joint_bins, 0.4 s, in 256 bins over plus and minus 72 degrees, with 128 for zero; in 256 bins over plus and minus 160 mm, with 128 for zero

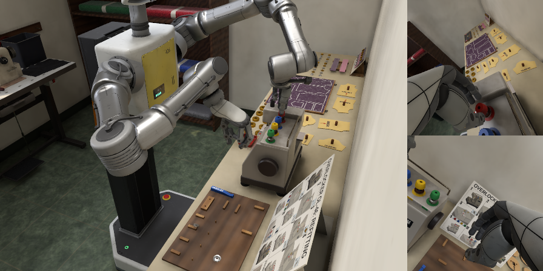R joints 67 67 -46 132 -116 93 -106, 495 -183 292, 0 0 -100, 100 1 0, 25, tips 15 30 135, 26 71 136, 7 71 135, -11 43 71. L joints 112 34 -110 83 -69 100 -18, 567 98 280, 0 -1 -100, 22 -98 1, 26, tips 15 -30 134, 26 -72 136, 7 -72 135, -11 -43 71. Torso joints 715. Base. Camera 804 -996 894, -38 74 -55, 90 44 -4

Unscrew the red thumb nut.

128 128 128 128 128 128 128 62 128 128 128 128 128 128 128 128 128 128 128 128 134 140 132 161 89 103 79 62 128 128 128 128 128 128 128 128 128 128 128 128 129 128 128 128
